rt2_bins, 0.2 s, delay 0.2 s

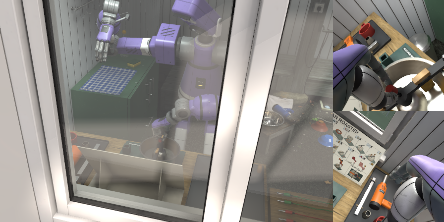R 284 -424 477, 0 0 -100, 100 0 0, 96, tips 15 -12 123, 21 106 124, 4 106 125, -13 107 122. L 401 -130 138, 2 2 -100, 13 99 2, 4, tips 15 -34 124, 16 -62 125, 6 -45 63, -10 -43 56. Base. Camera 1697 146 1087, -84 -16 -51, -22 97 5

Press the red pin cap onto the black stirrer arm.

0 128 128 128 128 128 128 0 128 128 128 128 128 128 128 128 128 128 128 128 128 128 124 128 128 128 255 128 128 128 128 128 128 128 128 128 128 128 128 128 128 128
